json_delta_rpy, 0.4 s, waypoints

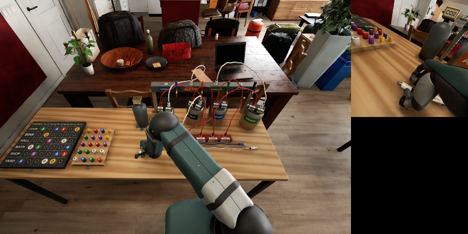R 519 388 23, -4 35 -93, 97 23 4, 15, tips 17 26 106, 18 68 107, 7 44 75. Base. Camera 18 172 949, 65 -1 -76, -1 -100 0

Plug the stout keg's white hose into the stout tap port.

{"arm": {"position": {"x": 6.6, "y": 0.1, "z": -18.4}, "rotation": {"roll": -0.5, "pitch": -0.5, "yaw": 0.0}, "grip": 0.05, "thumb": {"thumb_x": 0.0, "thumb_y": 6.1, "thumb_z": -2.1}, "index": {"index_x": 0.5, "index_y": -6.2, "index_z": -2.1}, "middle": {"middle_x": 0.0, "middle_y": 0.0, "middle_z": -2.0}}}
